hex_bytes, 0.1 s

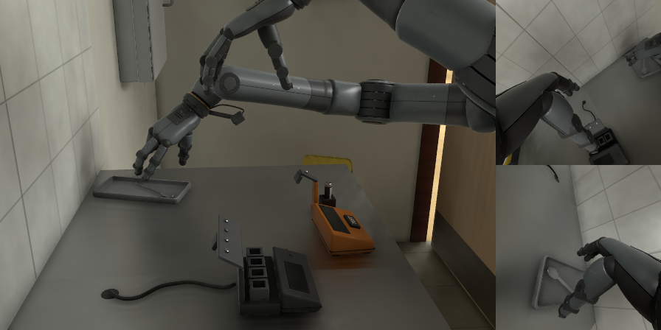R -188 410 1090, -35 92 20, -62 -6 -78, 96, tips 17 -12 122, 29 106 123, 6 106 124, -13 41 67. L -1 169 812, 0 100 0, 100 0 5, 96, tips 17 13 122, 29 -106 123, 6 -107 125, -18 -107 121. Camera 481, 0 35 94, 100 1 0

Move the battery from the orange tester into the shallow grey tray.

8527D77B47E98057CB0307FF84580A7EE78980E80078A801800800800800800800800800800000800800800800800800800800800800800800
